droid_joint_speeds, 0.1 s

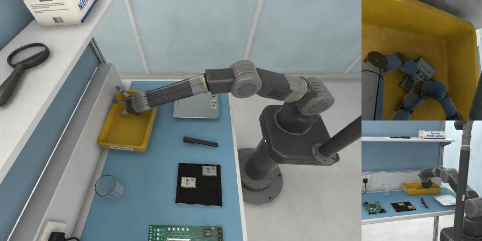R joints -8 60 -2 47 139 -49 -20, 807 -27 895, 53 -45 -72, -65 -76 0, 29, tips 0 -20 134, 115 0 129, 0 25 132, 20 0 94. Camera 467 516 1582, 10 -56 -82, -99 -7 -7

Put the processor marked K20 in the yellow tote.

[0.00, 0.00, 0.00, 0.00, 0.00, 0.00, 0.00, 0.91, 0.000, 0.000, 0.000, 0.000, 0.000, 0.000, 0.000, 0.000, 0.000, 0.000, 0.000, 0.000]
